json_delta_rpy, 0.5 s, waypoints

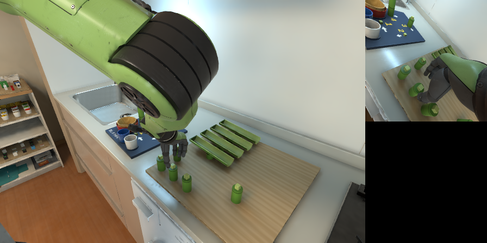R 253 -398 100, -4 1 -100, 96 -28 -4, 50, tips 15 14 124, 21 79 125, 3 79 125, -12 79 122. Base. Camera -267 -493 532, 87 9 -48, 9 -100 -3

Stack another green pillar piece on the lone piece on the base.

{"arm": {"position": {"x": -2.5, "y": 2.1, "z": -22.6}, "rotation": {"roll": -0.4, "pitch": -0.8, "yaw": 0.4}, "grip": 0.41, "thumb": {"thumb_x": 0.0, "thumb_y": 6.0, "thumb_z": 0.0}, "index": {"index_x": 0.0, "index_y": -5.0, "index_z": 0.0}, "middle": {"middle_x": 1.0, "middle_y": -5.0, "middle_z": 0.0}, "ring": {"ring_x": 0.0, "ring_y": -5.0, "ring_z": 0.0}}}
